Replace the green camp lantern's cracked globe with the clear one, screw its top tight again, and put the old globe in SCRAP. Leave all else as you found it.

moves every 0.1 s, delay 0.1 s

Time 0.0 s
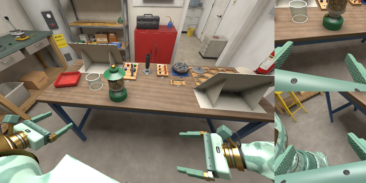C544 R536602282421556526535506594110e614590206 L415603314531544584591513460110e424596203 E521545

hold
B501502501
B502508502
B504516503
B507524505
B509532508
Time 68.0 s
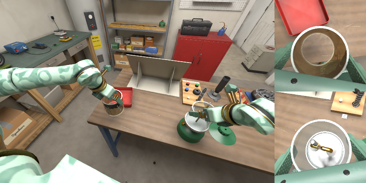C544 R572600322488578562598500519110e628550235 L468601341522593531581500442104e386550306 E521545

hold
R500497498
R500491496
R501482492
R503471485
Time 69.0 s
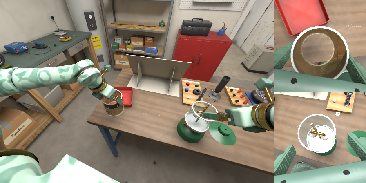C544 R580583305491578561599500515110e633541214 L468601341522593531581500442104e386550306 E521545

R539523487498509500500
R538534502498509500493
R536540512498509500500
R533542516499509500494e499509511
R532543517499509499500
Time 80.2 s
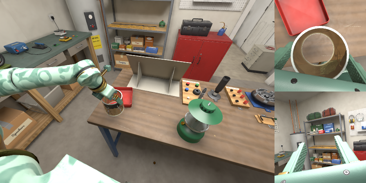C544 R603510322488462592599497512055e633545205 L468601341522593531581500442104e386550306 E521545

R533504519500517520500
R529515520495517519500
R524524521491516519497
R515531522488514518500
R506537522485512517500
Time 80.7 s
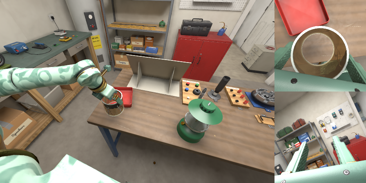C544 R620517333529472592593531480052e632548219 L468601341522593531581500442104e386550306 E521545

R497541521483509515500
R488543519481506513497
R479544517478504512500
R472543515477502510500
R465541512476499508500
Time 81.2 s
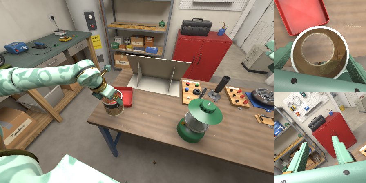C544 R613542344543518588579539453049e627550236 L468601341522593531581500442104e386550306 E521545

R461539509476497505497e487495531
R456535505476494503500
R451532502476492502500
R448528499476490500500
R448523496477488498500
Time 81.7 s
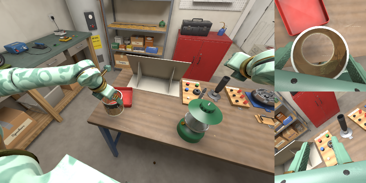C544 R592560347533554577583523449046e619548253 L468601341522593531581500442104e386550306 E521545

R450518493479486497500
R454513492482486496497
R466508493486490496500
R479504495492494498500
R490501497496496499500
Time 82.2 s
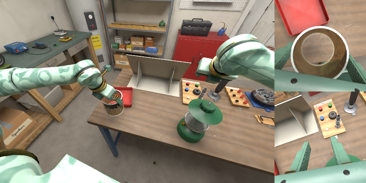C544 R569568344523575562593501464043e610543264 L469602341522593531581500442104e386550306 E521545

R497500498
hold
hold
hold
B499503504
B496509512
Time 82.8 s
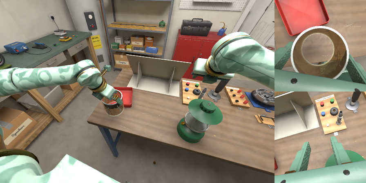C544 R567568344522577560594500466043e609543265 L468601341522593531581500442104e385550306 E521545

B493517522
B489525531
B486531539
B484535545
B483538548
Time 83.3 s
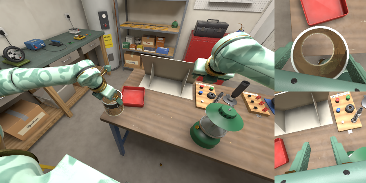C544 R567568344522577560594500466043e606543267 L468602341522593531581500442104e382550304 E521545

B483538548
B484536546
B486532541
B488527534
B491520525
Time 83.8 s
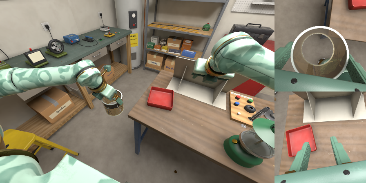C544 R567568344522577560594500466043e608543266 L469602341522593531581500442104e384550305 E521545

B495512515
hold
hold
hold
hold
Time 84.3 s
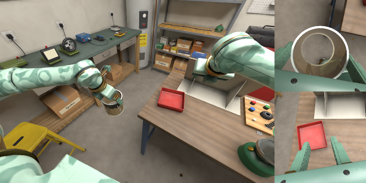C544 R567568344522577560594500466043e609543265 L468601341522593531581500442104e386550306 E521545

hold
hold
hold
hold
hold
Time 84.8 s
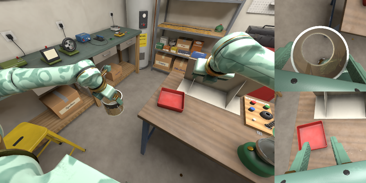C544 R567568344522577560594500466043e609543265 L468601341522593531581500442104e386550306 E521545

hold
R501506502
R502514505
R504527509
R506538513500500500497
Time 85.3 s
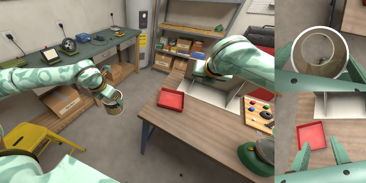C544 R568572346522577560594500466043e609547265 L468601341522593531581500442104e386550306 E521545

R507546516
R507549517
R507551517
R507552517501500500496
R507552518
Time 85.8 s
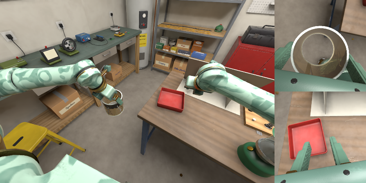C544 R572599355522577560594500466036e604561265 L468601341522593531581500442104e386550306 E521545

R508551518
R508550517
R507548515501500500497
R504540511
R502531507
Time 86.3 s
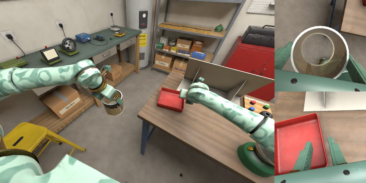C544 R576626365522577560594500465033e594572268 L468601341522593531581500442104e386550306 E521545

R502526503
R501524500500500500497
R500520500
R500515500
R499508499
